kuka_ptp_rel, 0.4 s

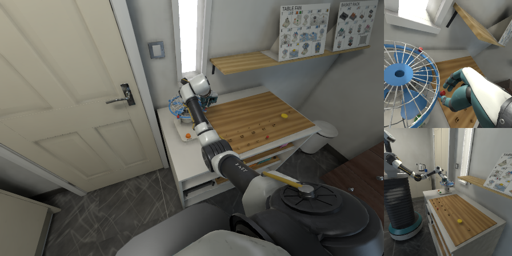R joints 44 9 69 -23 -89 51, 603 -391 195, 0 0 -100, 50 -87 0, 18, tips 15 30 124, 24 63 125, 6 63 126, -10 40 66, -22 39 60. Torso joints 384. Base. Head -26 47. Camera 72 -39 705, 60 -30 -74, -44 -90 1

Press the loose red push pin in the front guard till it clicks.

PTP_REL {A1 1.91, A2 1.08, A3 -3.11, A4 3.60, A5 -1.10, A6 -0.41}
GRIP(5.2)
SET_thumb({thumb_x 0.2, thumb_y 6.4, thumb_z 0.4})
SET_index({index_x 0.1, index_y -7.6, index_z 0.2})
SET_middle({middle_x 0.0, middle_y -8.6, middle_z -0.9})
